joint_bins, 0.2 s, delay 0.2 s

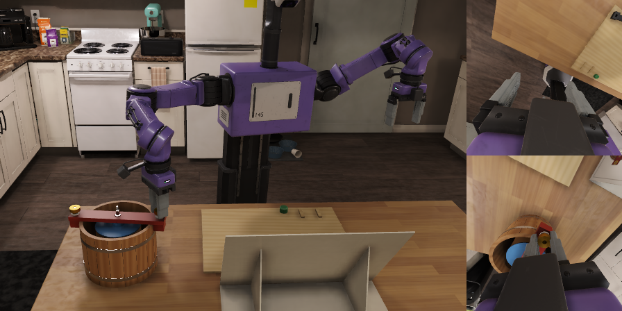R joints 99 68 81 70 59 111 38, 541 -484 1064, 0 0 -100, 95 30 0, 25. L joints 151 48 45 97 -17 -115 72, 480 326 1219, 0 0 -100, 0 -100 0, 94. Torso joints 813. Base. Camera 1562 -665 1695, -85 32 -41, 34 94 3

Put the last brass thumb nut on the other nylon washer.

124 127 134 127 124 131 212 54 128 128 128 128 128 128 128 255 128 128 128 128
